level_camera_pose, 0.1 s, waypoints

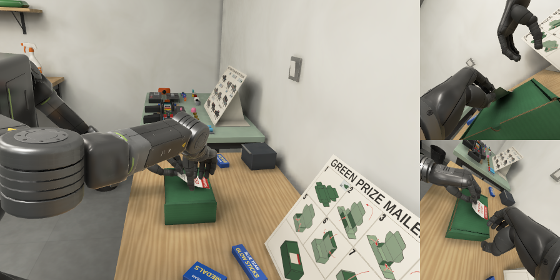R -26 388 721, 3 99 12, 20 -12 97, 40, tips 15 19 124, 21 74 125, 4 74 125, -13 75 122, -28 77 109. L -81 426 844, 80 57 18, -56 82 -11, 0, tips 15 -41 123, 22 -51 125, 4 -52 125, -12 -46 120, -27 -49 109. Base. Camera 1325, 1 35 94, 100 -4 0
R494597430503599512520488597040t500500500i500500500m500500500r500500500l500500500 L480606461580557518444582489000t500500500i500500500m500500500r500500500l500500500 B500500500

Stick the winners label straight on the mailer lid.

R495599444500600505498495600040m500500499 L478610461581557516444582490001t501483493i497512495m500506497r500499500
